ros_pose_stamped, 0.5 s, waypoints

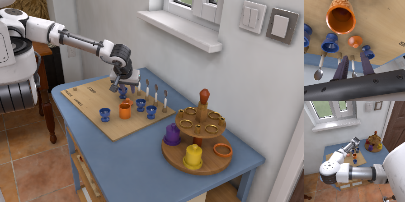R 718 162 95, 39 30 -87, -61 79 0, 31. Base. Camera 96 -630 644, 59 62 -51, 73 -68 3
pose: {position: {x: 0.7178, y: 0.1624, z: 0.0952}, orientation: {x: -0.311, y: 0.915, z: 0.082, w: 0.242}}
gripper: {position: 0.0306}
base: {forward: 0.0000, left: 0.0000, turn_left: 0.000}

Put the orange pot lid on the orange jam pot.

pose: {position: {x: 0.7223, y: 0.1755, z: 0.0662}, orientation: {x: -0.322, y: 0.911, z: 0.086, w: 0.241}}
base: {forward: -0.0001, left: 0.0002, turn_left: 0.000}
